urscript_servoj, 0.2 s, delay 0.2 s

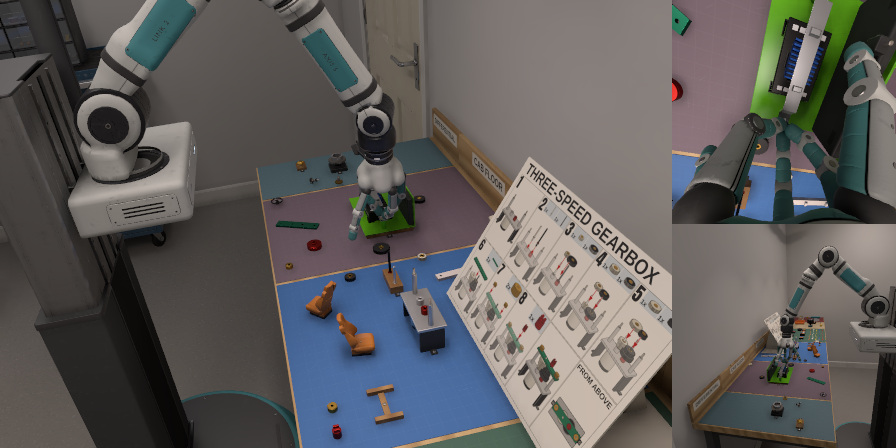R joints 1 38 113 23 28 17, 550 39 60, 5 18 -98, 79 -60 -7, 1, tips 0 -9 146, 97 -31 141, 7 5 145, -6 6 145, -97 -31 141. Torso joints 771. Base. Camera 313 -1048 709, 10 85 -52, 98 -18 -11
servoj([0.0141, 0.6643, 1.9734, 0.3949, 0.4903, 0.2947])
rq_move(253)
set_thumb([0.000, -0.009, 0.146])
set_index([0.097, -0.031, 0.141])
set_middle([0.007, 0.005, 0.145])
set_ring([-0.006, 0.006, 0.145])
set_little([-0.097, -0.031, 0.141])
set_torso([0.771])
set_base([0.000, 0.000, 0.0000])

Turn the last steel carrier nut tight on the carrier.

servoj([0.0121, 0.6458, 1.9838, 0.3974, 0.4985, -0.0493])
rq_move(239)
set_thumb([0.000, -0.014, 0.146])
set_index([0.112, -0.036, 0.130])
set_middle([0.007, 0.010, 0.146])
set_ring([-0.007, 0.010, 0.146])
set_little([-0.113, -0.037, 0.129])
set_base([0.000, 0.000, 0.0007])
